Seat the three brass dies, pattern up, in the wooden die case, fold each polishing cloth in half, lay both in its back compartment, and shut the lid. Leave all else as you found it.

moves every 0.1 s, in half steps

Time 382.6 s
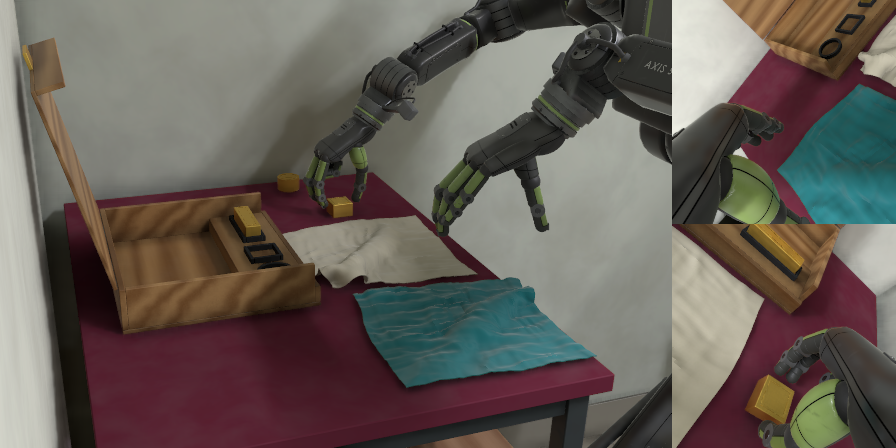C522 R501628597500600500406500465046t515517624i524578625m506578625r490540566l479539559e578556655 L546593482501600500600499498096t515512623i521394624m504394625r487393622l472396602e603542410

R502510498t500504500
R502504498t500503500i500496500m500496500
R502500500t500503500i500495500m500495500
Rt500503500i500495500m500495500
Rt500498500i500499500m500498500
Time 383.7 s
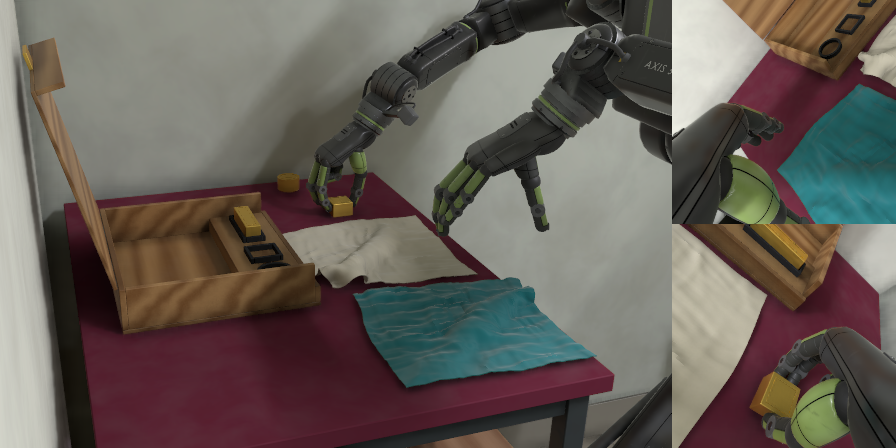C522 R501629597500600500406500465031t515524624i523571625m506570625r490540563l479539556e578557655 L547593482501600500600499498096t515512623i521394624m504394625r487393622l472396602e603542410

R495446484r500500497l500500498
R490430473500502500500r500500497l500500498e486490495
R483428457e473500486
R477434442r500501497l500501498
R470446426
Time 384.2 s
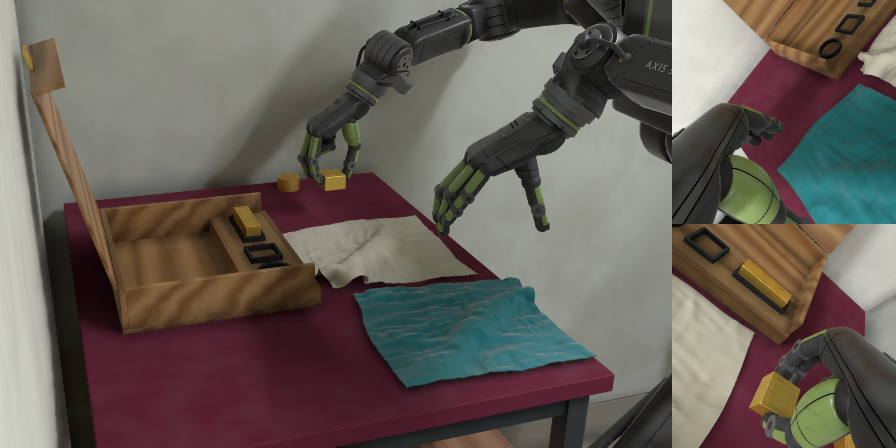C522 R498614590500600500406500466031t515525624i523571625m507570625r490540559l479540553e573557652 L547593482501600500600499498096t515512623i521394624m504394625r487393622l472396602e603542410

R466460418
R463476413
R463486409r499501499l500501499
R463494409
R463496411
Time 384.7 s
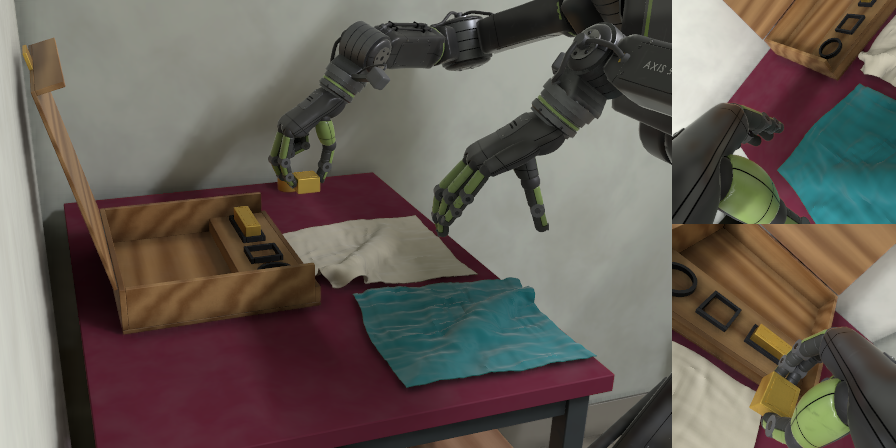C522 R488608567501600500406501466031t515525624i523571625m507570625r490541557l478541551e557568634 L546593482501600500600499498096t515512623i521394624m504394625r487393622l472396602e603542410

R463498409t502526491r500502499
R463504411500502502500
R465512414
R468518422
R475528438
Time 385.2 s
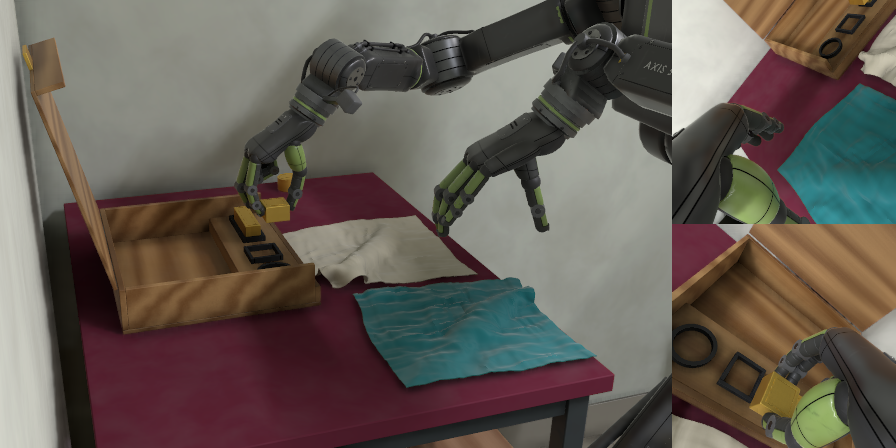C522 R476611541501600500406501467031t515524624i523570625m507570625r490543556l478541551e545572610 L547593481501600500600499498096t515512623i521394624m504394625r487393622l472396602e603542410

R483534455
R490530475
R495520486
R500508494
R502500500
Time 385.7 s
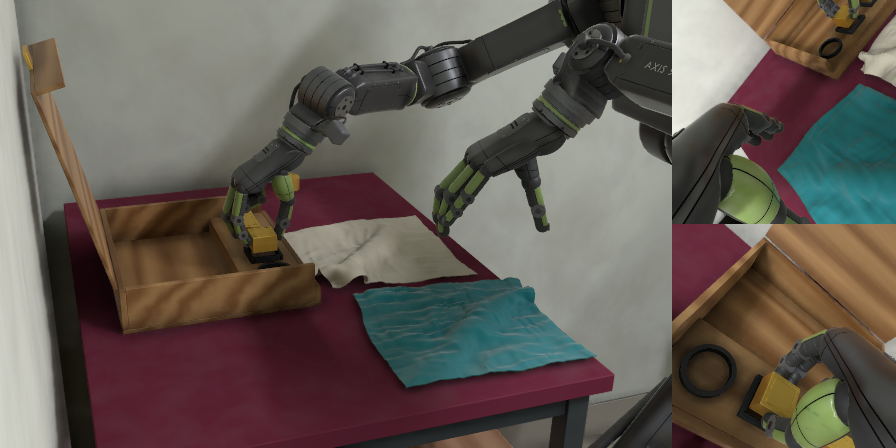C522 R473618534500600500406500467031t515524624i523570625m507570625r490543556l478541551e544575602 L547593481501600500600499498096t515512623i521394624m504394625r487393622l472396602e603542410

R502496502
hold
hold
R502498504498498500500
R502500506498496500500
R502500506
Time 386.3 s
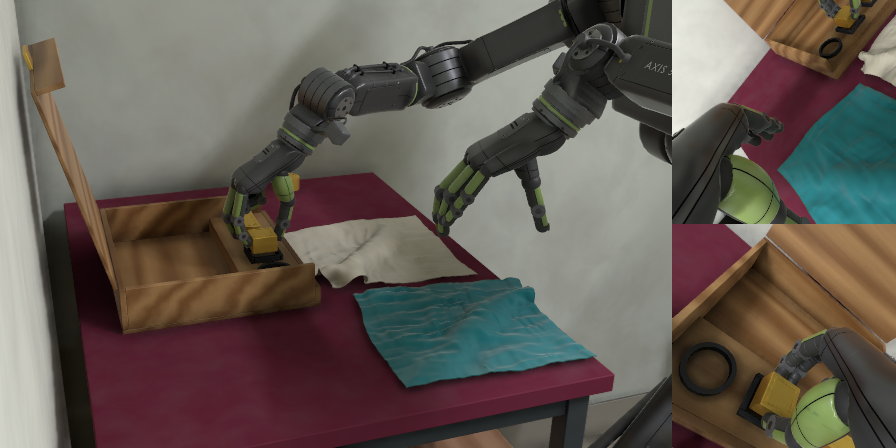C522 R473619535500600499406500466031t515524624i523570625m507570625r490543556l478541551e544575603 L547593481501600500600499498096t515512623i521394624m504394625r487393622l472396602e603542410

R502500504498498502500
R504502502e500496504
R504504502
R502502500
R502506500
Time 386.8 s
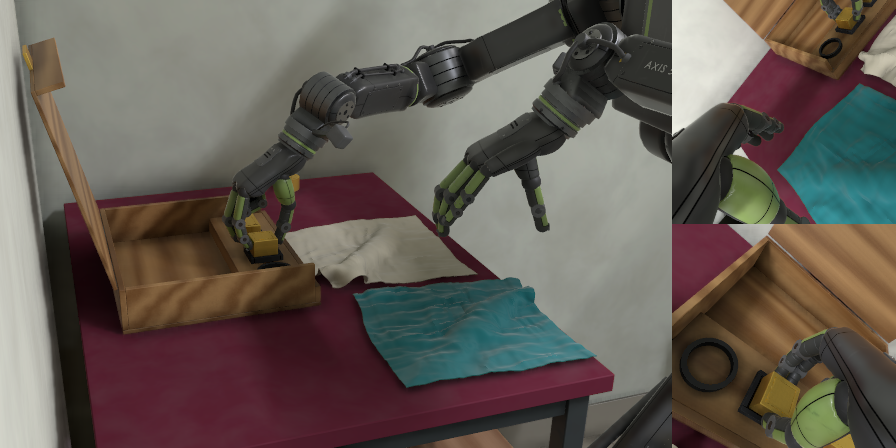C522 R473621535499600499406499465031t515524624i523570625m507570625r490543556l478541551e545575604 L547593481501600500600499498096t515512623i521394624m504394625r487393622l472396602e603542410

R502504500
R502502502
R502500502
Rt501526492i499486497
hold
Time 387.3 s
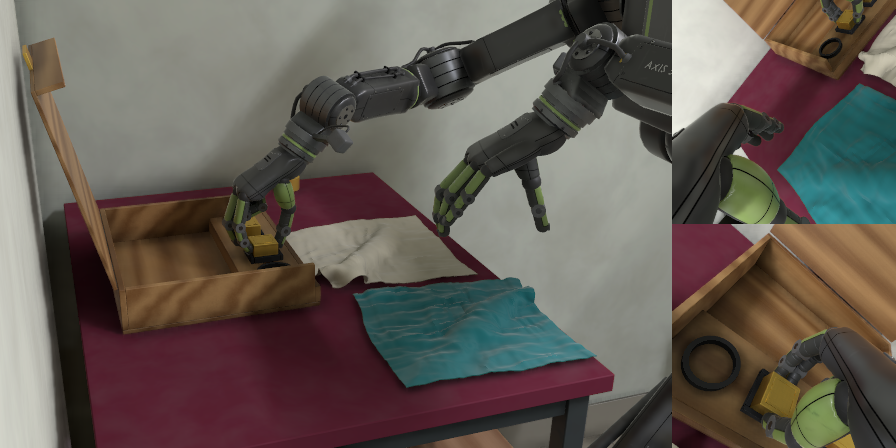C522 R473622535499600498406498465031t515524624i523570625m507570625r490543556l478541551e545576604 L547593481501600500600499498096t515512623i521394624m504394625r487393622l472396602e603542410

hold
Rt501520495i499490498m499489497
Rt500507499i500497499m500496499
Rt500499500i500501500m500501500
Rt500498500i500504500m500504500
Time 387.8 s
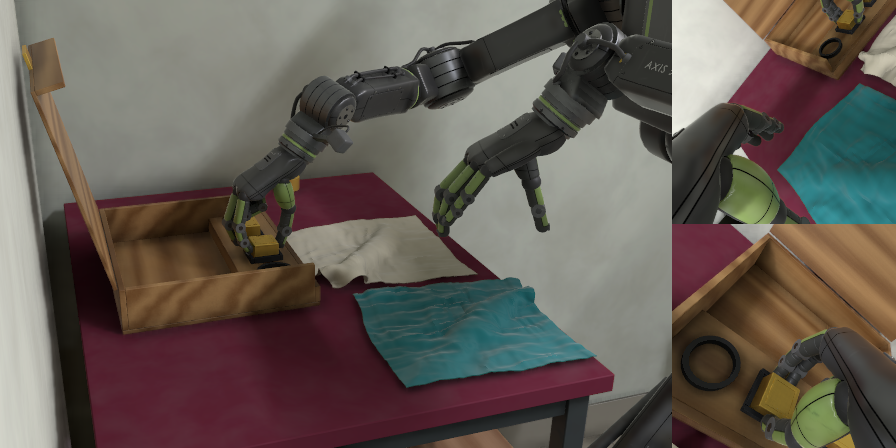C522 R473622535499600498406498465033t515522624i524571625m507570625r490543556l478541551e545576604 L547593481501600500600499498096t515512623i521394624m504394625r487393622l472396602e603542410

Rt500496499i500506500m500506500
Rt500492499i500509500m500509500r500498504l500500503
Rt500494500i500506500m500508500r500499503l500499503
Ri500502500m500508501r500498507l501498506
Ri500499500m500500501r500500504l500499503
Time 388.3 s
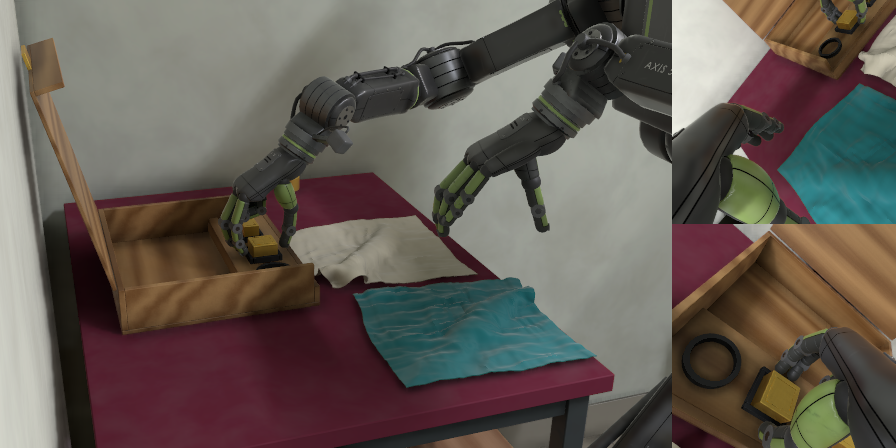C522 R473622535499600499406499465050t515515624i524579625m507581625r490541561l478540556e545576604 L547593481501600500600499498096t515512623i521394624m504394625r487393622l472396602e603542410

R502490500r500500504l500500503
R502480502t500501500m500497500r500500502l500500502
R501468512r500500502
R502462528500502500500t500496500i500504500m500503499
R504464554500504500500m500504500r500500502l501500501
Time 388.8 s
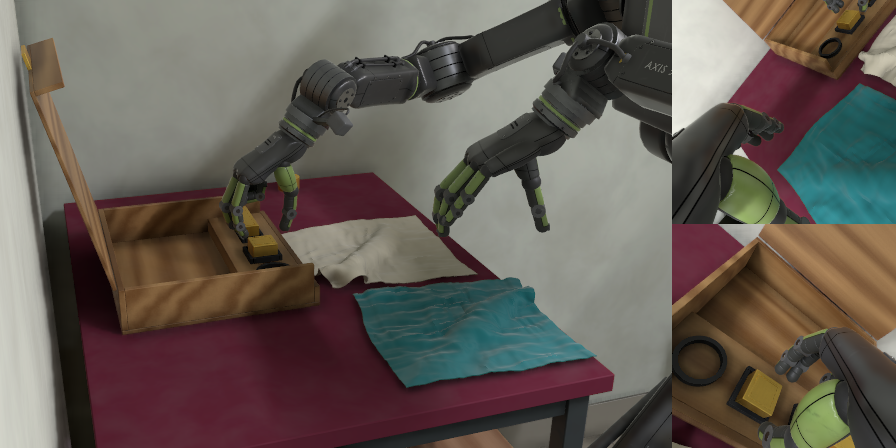C522 R473615539499600499406499466051t515514624i524580625m507580625r490541565l478539558e545574607 L547593481501600500600499498096t515512623i521394624m504394625r487393622l472396602e603542410

R504470578500508498500m500503500r500499501
R505474592500508498500r500499501
R506474598500508500500l500500501
R506478598500508500500
R506484600502508498500e527474564
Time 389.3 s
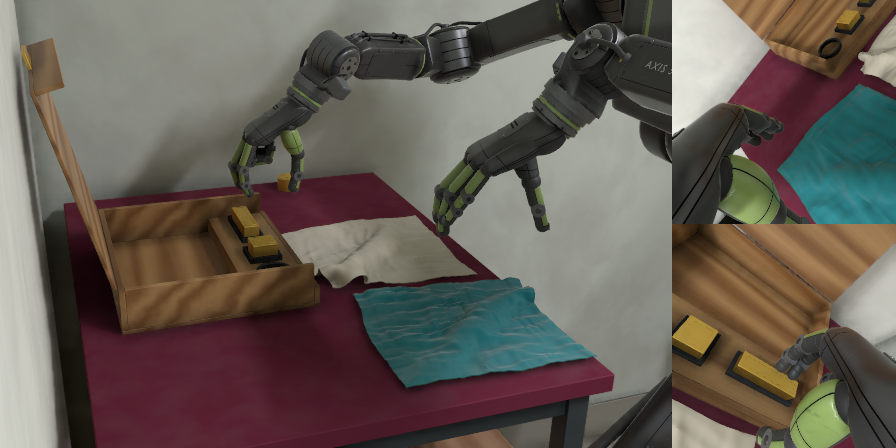C522 R474609565500600499404499473056t515511624i524582625m507582625r490540566l479539560e551570624 L547593481501600500600499498096t515512623i521394624m504394625r487393622l472396602e603542410

R506490600502508498500
R504494602500510500500
R506498600500510500500
R506498600500508500500
R506498600500508500500
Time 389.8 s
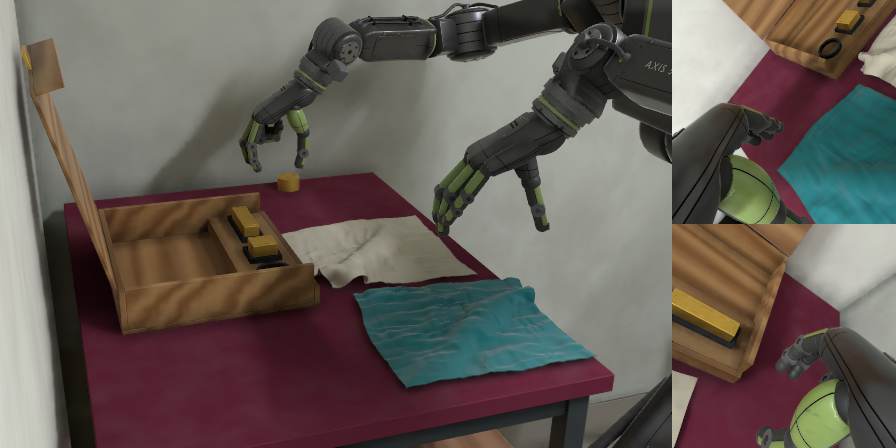C522 R475609592500600499402500481056t515511624i524582625m507582625r490540566l479539560e561564640 L547593482501600500600499498096t515512623i521394624m504394625r487393622l472396602e603542410

R506500600502508500500
R506504600502510498500
R506508598500510498500
R507514592500508500500
R506520584500506500500
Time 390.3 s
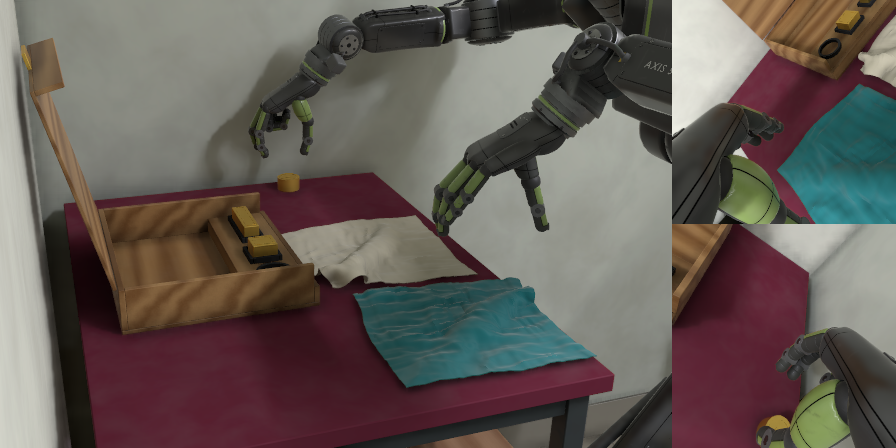C522 R476612619501600499401501489056t515511624i524582625m507582625r490540566l479539560e570558650 L547593482501600500600499498096t515512623i521394624m504394625r487393622l472396602e603542410

R505530568500506500500
R504536552502506500500
R504530532
R503520518
R503510508
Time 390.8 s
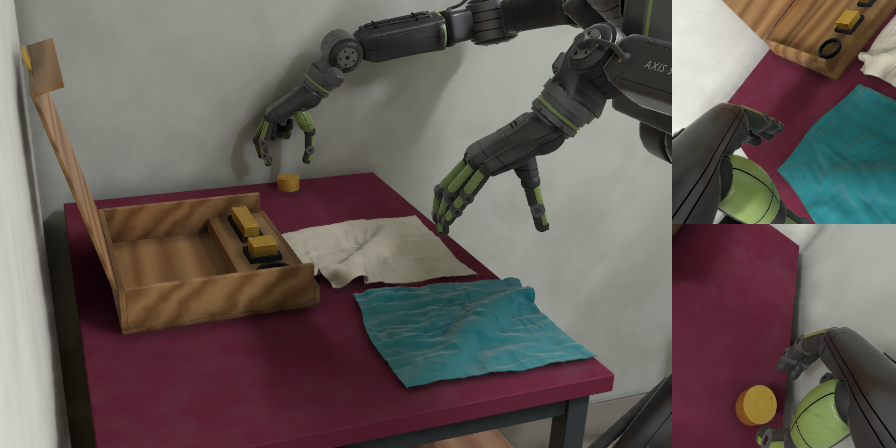C522 R477619630501600500400501492056t515511624i524582625m507582625r490540566l479539560e573558651 L546593482501600500600499498096t515512623i521394624m504394625r487393622l472396602e603542410

hold
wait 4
R502496496
hold
hold
hold
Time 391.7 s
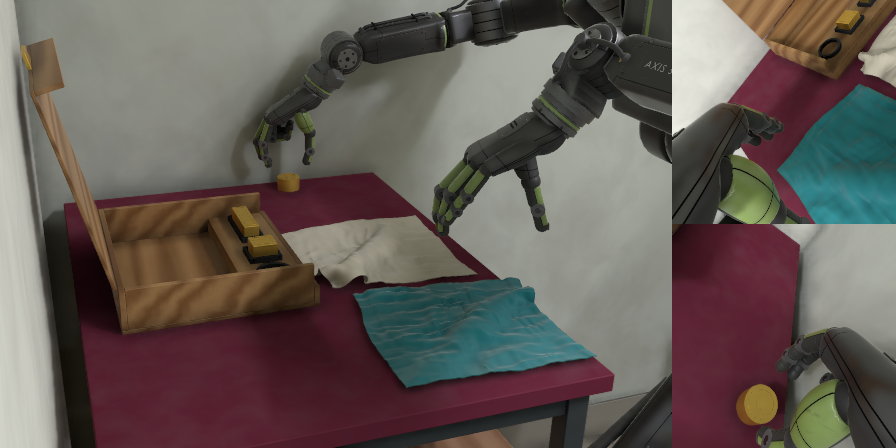C522 R477620630501600500400501492056t515511624i524582625m507582625r490540566l479539560e573558651 L547593482501600500600499498096t515512623i521394624m504394625r487393622l472396602e603542410

R504508498500502502500
R506520496498502502500t500501500
R506526494t500506500i500497500m500497500r500500499l500500499
R504526498t500501500i500499500m500499500r500500501l500499500
R502522498t500507500i500496500m500496500r500500499l500500499
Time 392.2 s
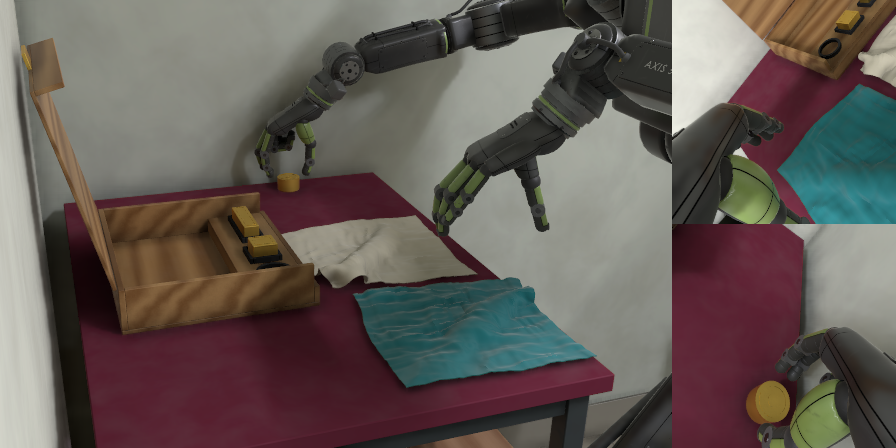C522 R477625629500600499400500493052t515514624i524581625m507581625r490540566l478539559e573560651 L547593482501600500600499498096t515512623i521394624m504394625r487393622l472396602e603542410

R502516498t500504500i500495500m500495500r500500501l501500500
R502508498
R502504500t500503500i500495500m500495500
Rt500503500i500495500m500495500e498494500
Rt500503500m500495500
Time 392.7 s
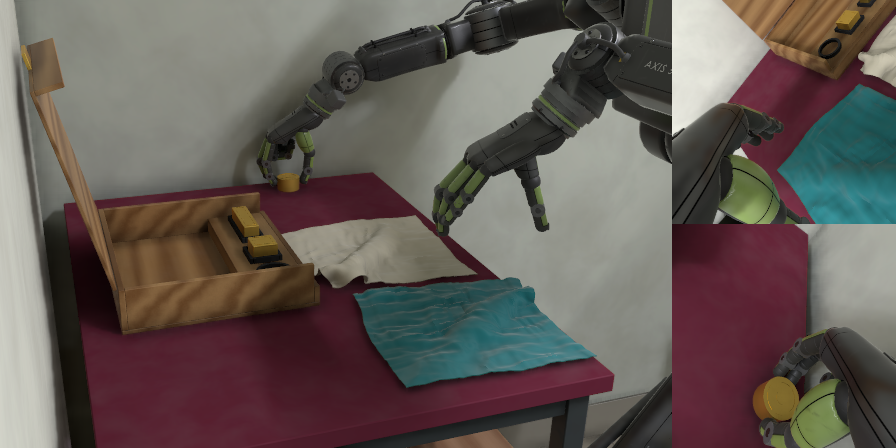C522 R477629629500600499400500493040t515519624i524574625m507574625r490540566l479539559e572561650 L547593482501600500600499498096t515512623i521394624m504394625r487393622l472396602e603542410

Rt500504500i500496500m500495500
Rt500499500i500501500m500499500
Rt501510498i499496499m500495498r500500498l500500499
Rt502521495i499491498m499491496r500500497l500500497
R502492498t502529492i499486497m499487495
R502478496r500500497
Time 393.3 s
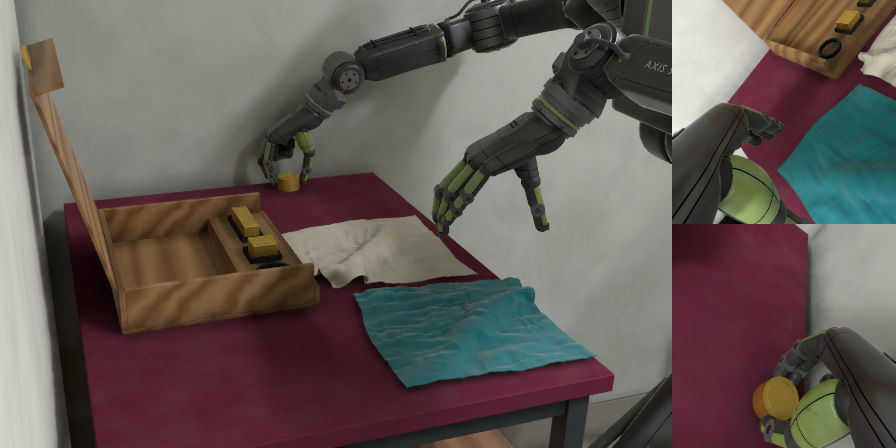C522 R477629629500600499400500493035t516522624i524571625m506571625r490540564l479539557e572561650 L547593482501600500600499498096t515512623i521394624m504394625r487393622l472396602e603542410

R501464492t502528492i498486497m500486496r500500497l501501498
R502446476l501501498
R503432458r500500497l500501498
R503428438m500486495r500500497l500500498
R504436421
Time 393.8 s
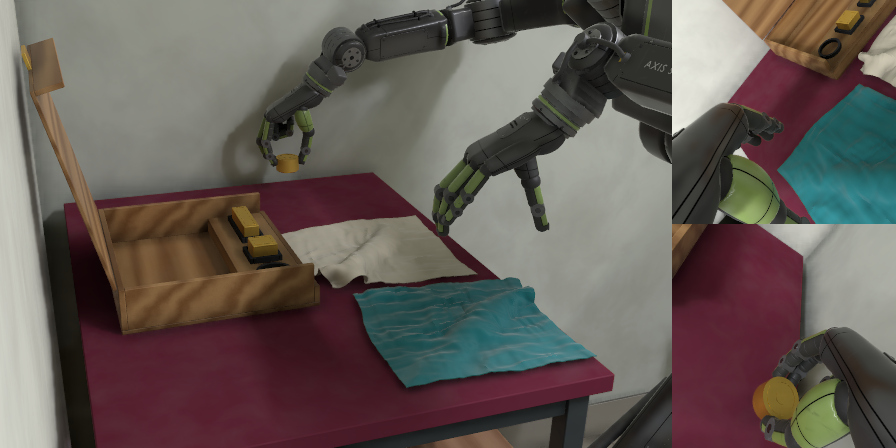C522 R477615620500600499400500493034t515522624i523571625m506571625r490540560l479540554e572557651 L547593482501600500600499498096t515512623i521394624m504394625r487393622l472396602e603542410

R503452408r500501497l500501498
R502464402
R504474397
R504480397
R504488395r499501499l500501499
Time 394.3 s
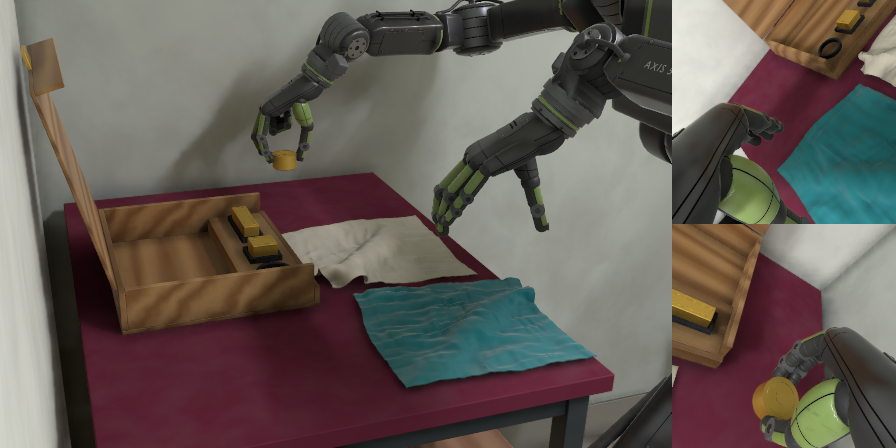C522 R477607597500600499400500493034t515522624i523571625m506571625r490541557l478541552e563563643 L546593482501600500600499498096t515512623i521394624m504394625r487393622l472396602e603542410

R504492393
R504494393e455522439
R504494393r500502499e455518435
R504494393e456520429
R506496393e460520425
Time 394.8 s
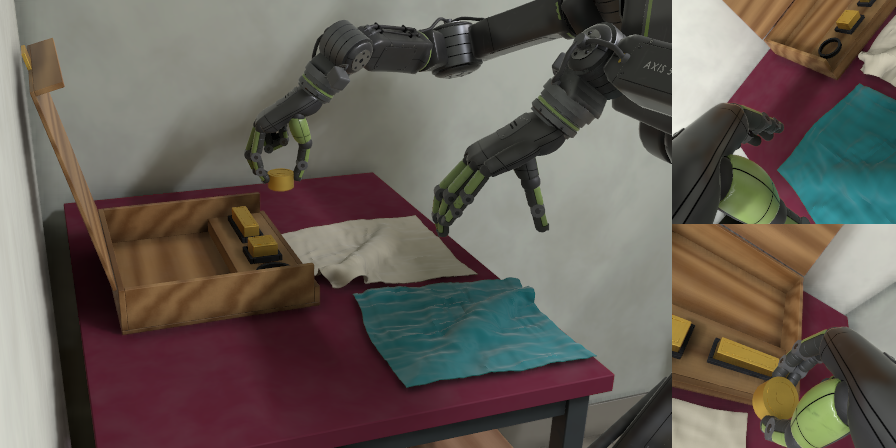C522 R478606565500600499400500493034t515522624i523571625m506571625r490543556l478542551e551569626 L547593481501600500600499498096t515512623i521394624m504394625r487393622l472396602e603542410

R506498395e464516421
R504500397e468512418
R504502395e469510414
R504506395e475508412
R505512403e481508415
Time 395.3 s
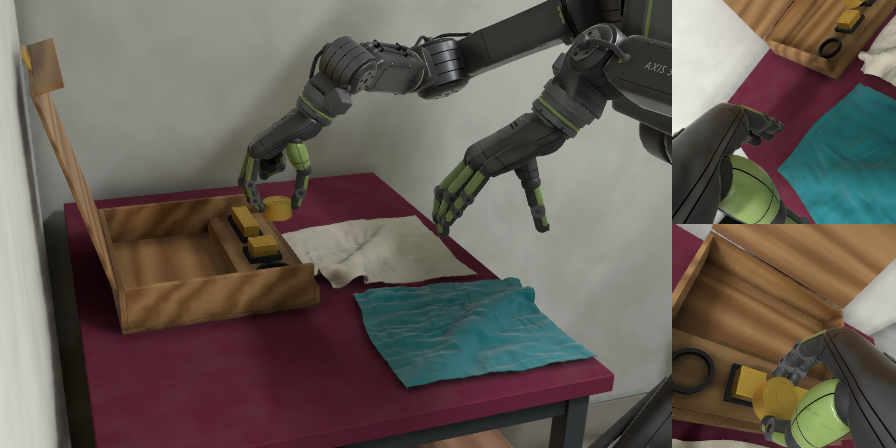C522 R478608539500600499400500493034t515522624i523571625m506571625r490543556l478542551e543573603 L547593481501600500600499498096t515512623i521394624m504394625r487393622l472396602e603542410

R503516411e488506421
R504526427
R504530444
R503528464500500502500
R502518478
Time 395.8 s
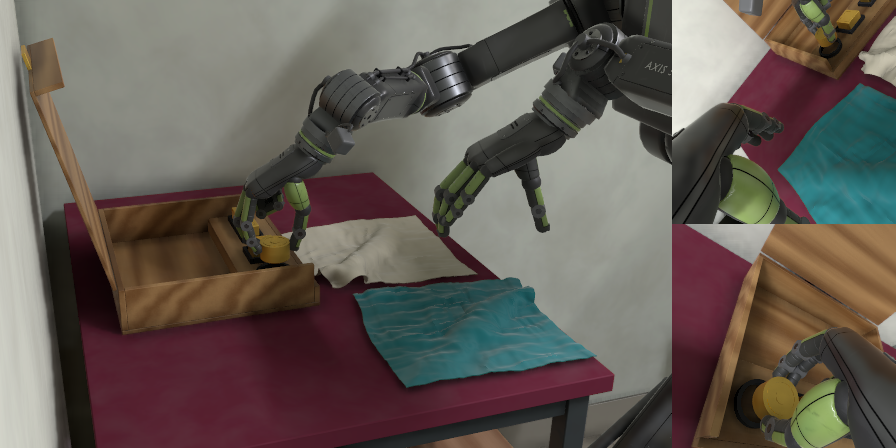C522 R479616518500600499400500493034t515522624i523571625m506571625r490543556l478542551e542575587 L547593481501600500600499498096t515512623i521394624m504394625r487393622l472396602e603542410

hold
R502500500
hold
hold
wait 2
R502496504
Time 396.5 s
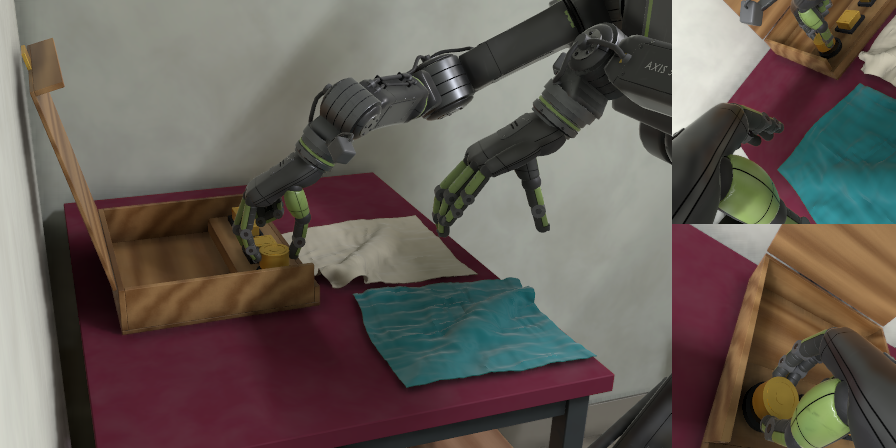C522 R479617517500600499400500493034t515522624i523571625m506571625r490543556l478542551e542576586 L547593481501600500600499498096t515512623i521394624m504394625r487393622l472396602e603542410

R502496506
hold
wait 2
R502498504
R502502504498500498500
R500504504
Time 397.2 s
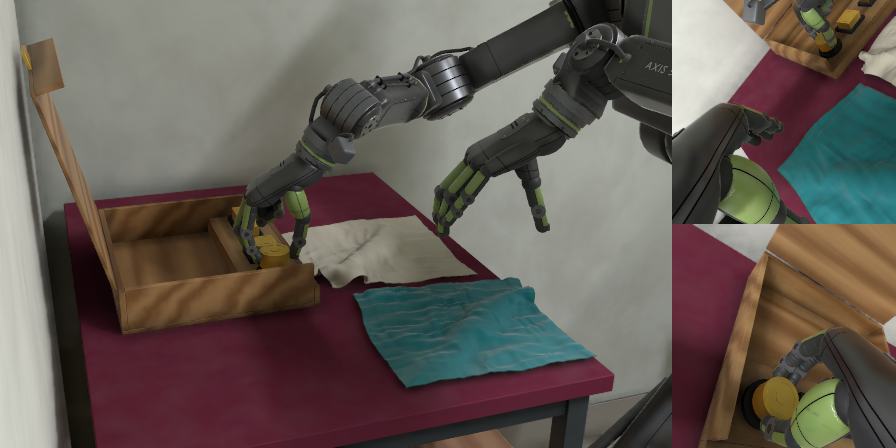C522 R479618517500600499400500493034t515522624i523571625m506571625r490543556l478542551e542576587 L547593481501600500600499498096t515512623i521394624m504394625r487393622l472396602e603542410

R500502504
R502502502
R504502502
R504504502
R502504502
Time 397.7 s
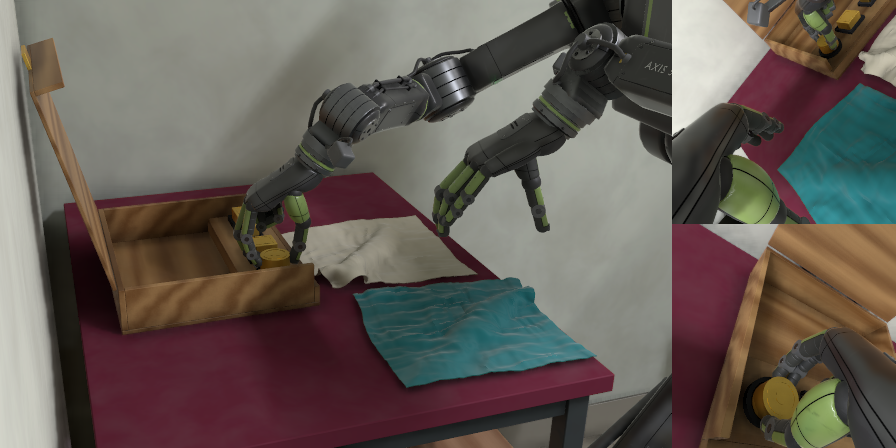C522 R479619518501600498400501493034t515522624i523571625m506571625r490543556l478542551e543577587 L547593481501600500600499498096t515512623i521394624m504394625r487393622l472396602e603542410

R502504502
R502504500
hold
hold
hold
R500496502t500515497i500493499m500493498 Lt500489501i500511501m500512500r500512500l500509504
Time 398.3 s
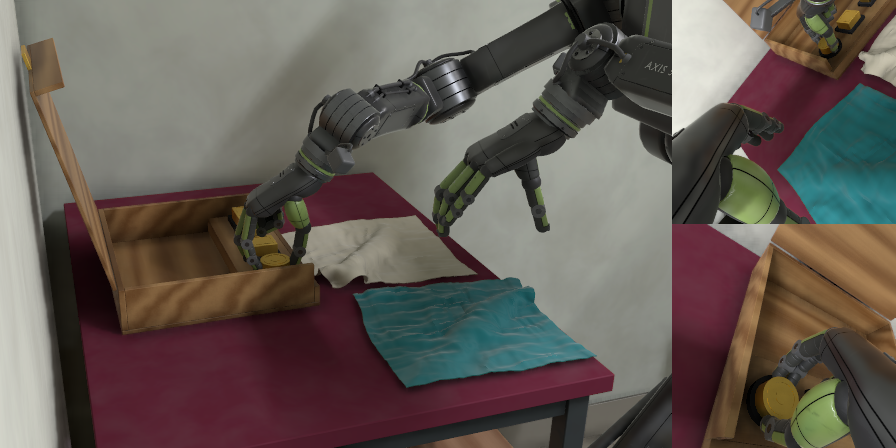C522 R479621517501600498400501493034t515522624i523571625m506571625r490543556l478542551e543577586 L547593481501600500600499498096t515512623i521394624m504394625r487393622l472396602e603542410

Rt500501500i500499500m500499500 Lt500491502i500504501m500502500r500506500l500504502
R502496502t500498500i500502500m500502500 Lt500498501i500504501m500503500r500503500l500501501
Rt500496500i499504500m500504500 Lt500497500i500502500m500501500r500504500l500503502
Rt500492500i499510500m500509500r500499502l500499501 Lt500484501i500510501m500507500
Ri500508500r500496504l501498504 Lt500497500i500503500m500504500r500504500l501500500
